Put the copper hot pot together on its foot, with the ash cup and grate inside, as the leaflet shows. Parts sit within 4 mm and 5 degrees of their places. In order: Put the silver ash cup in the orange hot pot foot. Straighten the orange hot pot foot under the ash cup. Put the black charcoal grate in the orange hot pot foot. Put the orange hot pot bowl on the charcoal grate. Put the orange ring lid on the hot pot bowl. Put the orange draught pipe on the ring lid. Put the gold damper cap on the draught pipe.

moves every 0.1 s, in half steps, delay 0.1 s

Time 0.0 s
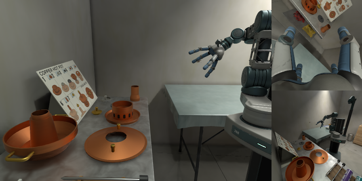C516 R598536522423563501496494600160t500407658i593500658m500593658r407500658e651479465

hold
R500494500
R500482500e500482500
R500464500e500464500
R500452500e500454500
R500446500e503456499
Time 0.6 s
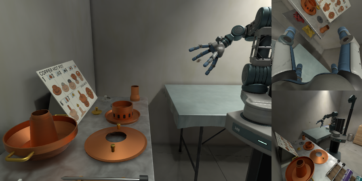C516 R598531522423563501496494600160t500407658i593500658m500593658r407500658e651476465

R500450500e503456499
R500456500e500456500
R500464500e497456501
R498476499e497464501
hold
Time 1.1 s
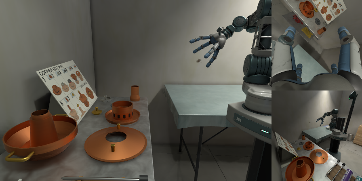C516 R598519522423563501496494600160t500407658i593500658m500593658r407500658e651465465

hold
hold
hold
hold
B503500496
B512500486
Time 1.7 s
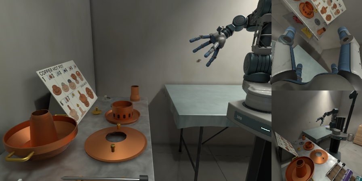C516 R598519522423563501496494600160t500407658i593500658m500593658r407500658e651462465

B524499470
R496500498 B536498455
R500500500 B546498444
B553497437
B557496430
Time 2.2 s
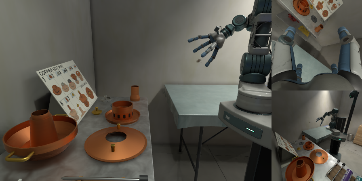C516 R595519524423563511509494599160t500407658i593500658m500593658r407500658e641462460

B559496429
B557496434
B552497440
B544498448
B534498460
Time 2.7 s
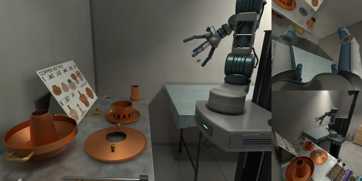C516 R590519528429563530534494594160t500407658i593500658m500593658r407500658e618462455

B522499473
B510499490
R500500500
R500500500
hold
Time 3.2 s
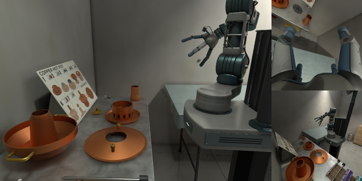C516 R588519529431563536542494591160t500407658i593500658m500593658r407500658e610462454

hold
hold
R488500501500502496500t500504500i496500500m500496500r504500500 B500500500
R472502503500504489500t500512500i488500500m500488500r512500500e475504473
R447506505501506483500t500512500e457508454
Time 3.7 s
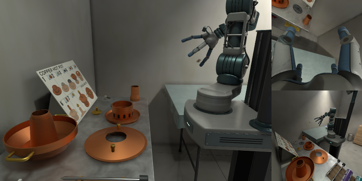C516 R588519530432564536542494590160t500408658i592500658m500592658r408500658e609462454

R429510507502508477500t500511499i489500499m500489499r511500499e441516445
R410516510501510474500t500511499i490500499m500490499r510500499
R396520512501512474500t500511500i489500500m500489500r511500500
R392520511500512476500t500513500i488500500m500488500r512500500
R394522511498510479500t500513500i488500500m500488500r512500500
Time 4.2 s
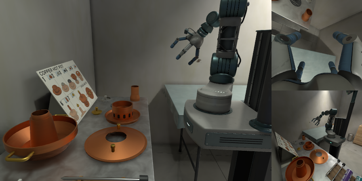C516 R569523532448575540546485587128t500427657i575500657m500575657r425500657e594467441

R394524511499508482500t500512500i488500500m500488500r512500500
R394526511498508484500t500512500i488500500m500488500r512500500
R394526511498508486500t500512500i488500500m500488500r512500500
R394528511496508489500t500512500i488500500m500488500r512500500
R394530511495508491500t500512500i488500500m500488500r512500500
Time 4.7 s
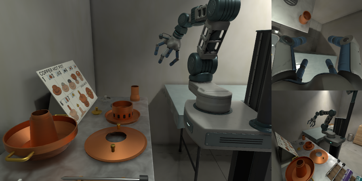C516 R542529535464583542550479584091t500447657i557500658m500557658r443500658e584469440

R394530511495508491500t500505500i488500500m500488500r512500500
R395532510494506493500t500504500i495500500m500495500r505500500
R395532510494506495500i495500500m500495500r505500500
R397534509492504494500t500506499i492500498m500492498r508500498
R396536506491504496500t500501500i497500500m500497500r503500500
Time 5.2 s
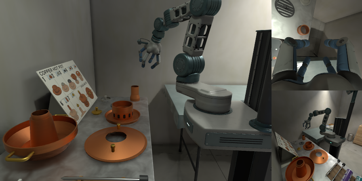C516 R515538538472588539553481582068t500458657i544500658m500544658r456500658e570464453

R397538504489504495500
R397538504488506497500
R396540501486506496500
R398542498485504495500
R401544497485504493500
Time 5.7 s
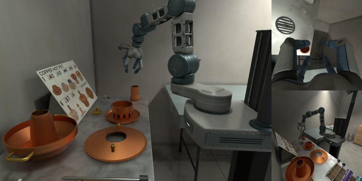C516 R489547539478593530556487582063t500459657i541500658m500541658r459500658e548463468

R401546495484504493500
R403548491482504492500
R406550489480504491500
R414550487479506488500
R421550484481504485500
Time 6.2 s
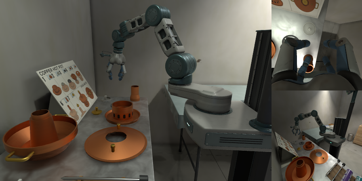C516 R464560537487598515559496581063t500459657i541500658m500541658r459500658e524474482

R435544484484504486500
R451538487488502488500
R469530490493502492500
R481524494495502496500
R490512498
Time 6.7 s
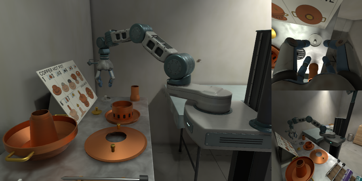C516 R449571533499600501561499579063t500459657i541500658m500541658r459500658e506493489

R498504499
R500500500500498500500
hold
hold
hold
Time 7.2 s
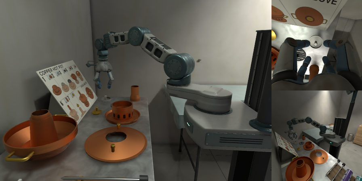C516 R448572533500600500561500579063t500459657i541500658m500541658r459500658e504496489

R500510500t500512500i488500500m500488500r512500500
R501522498
R501528498t500512500i487500500m500487500r513500500
R499528497t500503499i495500498m500495498r505500498
R499530497t500506497i490500496m500490496r510500496
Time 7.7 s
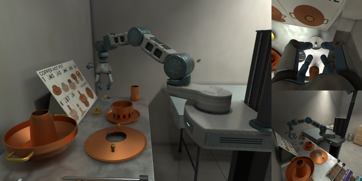C516 R448576532500600500561500579041t500470657i530500658m500530658r470500658e504496489

R500530496499502502500t500502499i496500499m500497499r503500499
R502528496t500506499i491500498m500491498r509500498
R501528498t500508497i488500495m500488495r512500495
R501528498t500509497i486500494m500486494r514500494
R500524500t500495502i507500503m500507503r493500503
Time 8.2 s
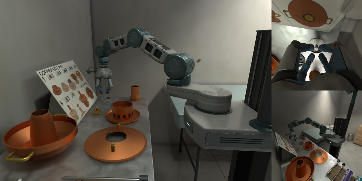C516 R448584531500600500562500579022t500478655i519500654m500519654r481500654e503498490

R500520500t500492504
R500518500t500498504i506500506m500506506r494500506
R500512500t500502501i500500502m500500502r500500502
R500506500t500505500i497500501m500497501r503500501
Rt500505500i495500500m500495500r505500500
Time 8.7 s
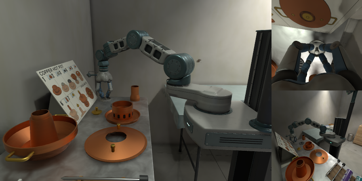C516 R448589531500600500562500579026t500477658i522500657m500522657r478500657e502500490

R500502500t500505500i495500500m500495500r505500500
R500502500t500505500i495500500m500495500r505500500
R500504500t500505500i495500500m500497500r503500500
Rt500505500i495500500m500501500r499500500
Rt500501499i499500499m500498499r502500499
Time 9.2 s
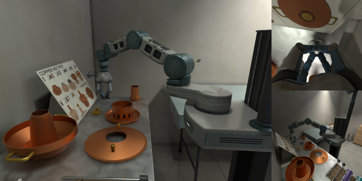C516 R448589531499600500562500579013t500484658i516500658m500517658r483500658e502500490

Rt500504497i493500496m500490496r509500496
R502498501t500507495i488500492m500484492r515500492
R500490500i487500493r514500493
R500478500
R500468500
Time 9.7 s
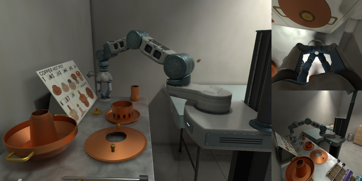C516 R448588531500600500562500579010t500486656i514500657m500516657r484500657e502500490

R500464500t500507497r514500493
R500468500t500508496i486500492m500484491r516500492
R500478500t500509496i484500492m500482491r517500491
R500488500t500510495i483500491m500482490r518500490
hold
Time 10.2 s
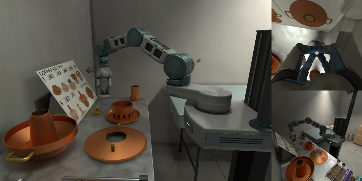C516 R448581531500600500562500579010t500486656i514500657m500515657r485500657e504497489

hold
Rr518501490
hold
R502496495
R506490483
R512480464e517460481
R522472442e526442468
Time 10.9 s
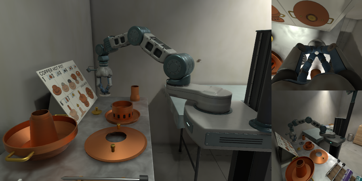C516 R449580529499600500562501579010t500487656i514500657m500515657r485500657e504495488

R535466423501500498500e534428454
R543462410
R548462403t500509495i484501490m499481489r518501490
R551464402499500497500i484501490m499481489r518501490
R551468402i484501490m499481489r518501490
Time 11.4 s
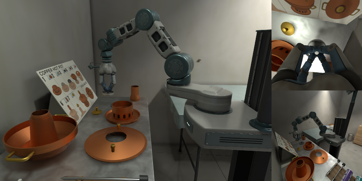C516 R458571508500600501562500579010t500487656i513500657m500515657r485500657e514477476

R553470401i484501491m499481490r518501490
R555474402
R557478403499500497500
R555484402t500509496i484501491m499481489r518501490
R555492402i484501491m499481489r518501490
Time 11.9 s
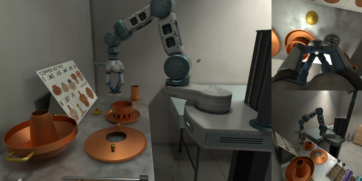C516 R472564483500600501562499579010t500487656i513500656m500515657r485500657e529465460

R548500412499500497500i484501491m499481489r518501490
R538510430i484501491m499481489r518501490
R523516453i484501491m499481489r518501490
R513520477499500497500i484502491m499481489r518502490
R503516493i484502491m499481489r518502490
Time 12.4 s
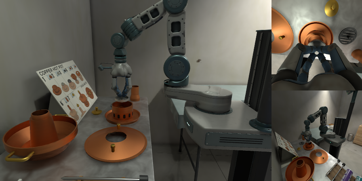C516 R482566465501600501562498579010t500486657i513500656m500515657r485500657e540462449

Ri484502491m499481489r518502490
R500502500i484502491m499481489r518502490
Ri484502491m499481489r518502490
Ri484502491m499481489r518502490
Ri484502491m499481489r518502490
R497512501499500497500i484502491m499481489r518502490
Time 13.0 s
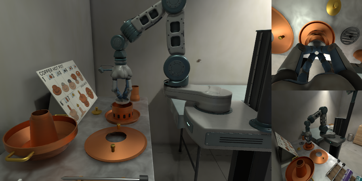C516 R482568464502600501562498579010t500486657i513500656m500515657r485500657e539462449

R497528503500500496500i484502491m499481489r518502490
R497538503500500496500i484502491m499481489r518502490
R499538502i484502491m498481489r518502489
R500532500i484502492m498481489r518502490
R500524500i484502492m498481489r518502490
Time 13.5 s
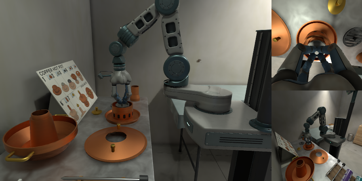C516 R482576465505600501562497579010t500486657i514500656m500515657r485500657e532463450

R501518498i484502491m498481489r518502490
R501516498i484502491m498481489r518502490
R500516500i484502491m498481489r518502490e491504509
R500516500i484502491m498481489r518502490
R501516503i484502491m498481489r518502490
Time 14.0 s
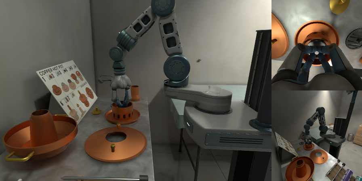C516 R482581465505600501562497579010t500486657i514500657m500515657r485500657e529464452

R500516500i484502491m498481489r518502490
R500516500i484502491m498481489r518502490
R500516500i484502491m498481489r518502490
Ri484502491m498481489r518502490
Ri484502491m498481489r518502490
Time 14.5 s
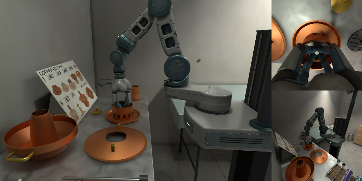C516 R482585465505600501562497579010t500487657i513500657m500515657r485500657e526466453

Ri484502491m498481489r518502490
Ri484502491m498481489r518502490
Ri484502491m498481489r518502490
Rt500504498i492501496m499490495r509501496
Rt500499500i501500500m500499500r501500500
R498498499t500498500i502500500m500502500r498500500
Rt500496500i504500500m500504500r496500500
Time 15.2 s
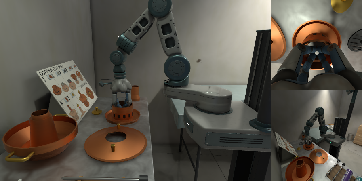C516 R482585465504600501562497579012t500486657i514500657m500517658r484500658e526466453

R498498499m500503499r497500499
R498498499
R498488499t500496501i504500501
R498470499
R500454500t500492500i508500500m500505500r495500500
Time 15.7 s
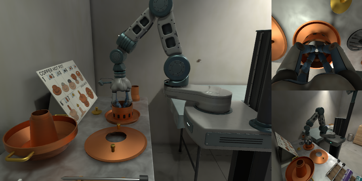C516 R482583465504600501562497579019t500482657i518500657m500520657r480500657e527465453

R502442501t500494500i507500500
R501446503505500504500
R497460507508498512500t500498501r498500501
R493474521513498519500
R489480543519498526500m500501500
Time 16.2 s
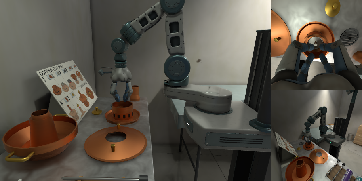C516 R481571466498600504561498579031t500475657i525500657m500525657r475500657e538463450

R487486569517498525500r499500500
R482492593511498518500
R478500611505498504500
R479510615495498491500
R479518609488498483500
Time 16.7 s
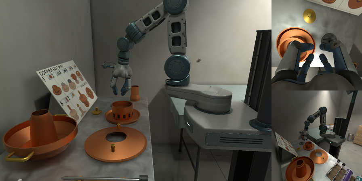C516 R477568488485598514560498580032t500474658i525500657m500525657r474500658e542463454

R478526598485498480500
R482528575484498482500
R486526546489498486500
R491518525493500492500
R494508508
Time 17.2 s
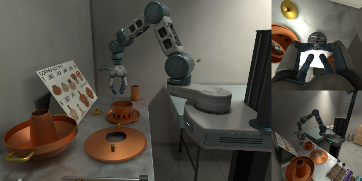C516 R473575507500600501558499581032t500474658i525500657m500525657r474500658e525470472

hold
hold
hold
R500516500
R500534500
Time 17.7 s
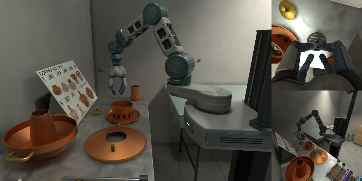C516 R472576507500600500559500581032t500474658i525500657m500525657r474500658e523471474

R501554498
R501564498501498503500
R503556499
R502540501t500505500i496500500m500496500r505500500
R499520502
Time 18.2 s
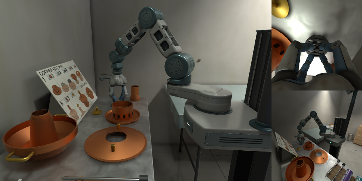C516 R473589507500600500558500581032t500475658i525500657m500525657r474500658e518475477

R500508500t500506500i496500500m500496500r505500500
R500502500t500506500i496500500m500496500r505500500
Rt500506500i496500500m500496500r505500500
R500502500t500506500i496500501m500496501r505500500
R500502500t500506500i496500501m500496501r505500500
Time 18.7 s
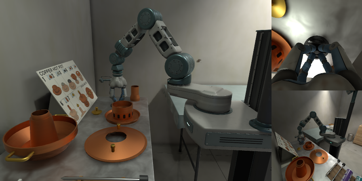C516 R472591507499600501558500581016t500484658i519500657m500519657r482500658e517476478

R500504500t500500499i495500500m500495500r506500500
Rt500499499i494500499m500499499r501500499
Rt500503499i498500499m500496498r502500499
R500498500t500508497i491500495m500490495r509500495
R501490498t500511495i486500492m500484492r515500492
R501480498
